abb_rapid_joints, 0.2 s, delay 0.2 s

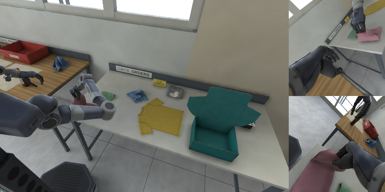R joints 49 71 -79 94 96 -72 -43, 461 -109 123, 1 2 -100, 12 99 2, 0, tips 15 38 125, 21 52 126, 4 52 127, -13 47 122, -28 49 110. L joints 70 71 -71 108 91 -64 -16, 480 189 211, 16 -19 -97, -65 72 -24, 28, tips 15 -25 124, 21 -68 125, 4 -68 125, -12 -69 122, -27 -70 110. Torso joints 545. Base. Camera -324 -709 923, 75 7 -66, 13 -99 4
T_ROB_R: MoveAbsJ [49.0,70.9,-79.3,94.1,96.5,-72.3,-42.9], vmax, fine, tool0;
T_ROB_R: g_MoveTo 0.0;
T_ROB_R: Set_thumb [15.2,38.1,125.2];
T_ROB_R: Set_index [20.7,51.9,126.0];
T_ROB_R: Set_middle [4.4,51.5,126.6];
T_ROB_R: Set_ring [-12.6,47.0,121.7];
T_ROB_R: Set_little [-28.0,49.2,109.6];
T_ROB_L: MoveAbsJ [69.7,71.2,-70.8,107.7,90.7,-63.9,-16.1], vmax, fine, tool0;
T_ROB_L: g_MoveTo 27.9;
T_ROB_L: Set_thumb [15.3,-25.4,124.1];
T_ROB_L: Set_index [20.7,-68.3,125.3];
T_ROB_L: Set_middle [4.0,-68.1,125.2];
T_ROB_L: Set_ring [-12.4,-68.6,121.7];
T_ROB_L: Set_little [-27.4,-70.4,109.5];
Set_torso [544.7];
Set_base [0.0,0.0,0.0];

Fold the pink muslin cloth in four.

T_ROB_R: MoveAbsJ [59.3,63.0,-77.6,92.0,104.0,-73.6,-57.7], vmax, fine, tool0;
T_ROB_R: Set_thumb [15.4,51.4,120.8];
T_ROB_R: Set_index [20.0,43.8,123.1];
T_ROB_R: Set_middle [4.7,45.9,124.0];
T_ROB_R: Set_ring [-12.6,46.6,122.1];
T_ROB_R: Set_little [-27.9,49.1,109.6];
T_ROB_L: MoveAbsJ [69.7,71.1,-70.9,107.6,90.6,-63.9,-16.1], vmax, fine, tool0;
T_ROB_L: Set_thumb [15.3,-25.5,124.1];
T_ROB_L: Set_index [20.9,-69.2,125.3];
T_ROB_L: Set_middle [3.9,-67.9,125.3];
T_ROB_L: Set_ring [-12.2,-69.2,122.0];
T_ROB_L: Set_little [-27.6,-70.2,109.3];
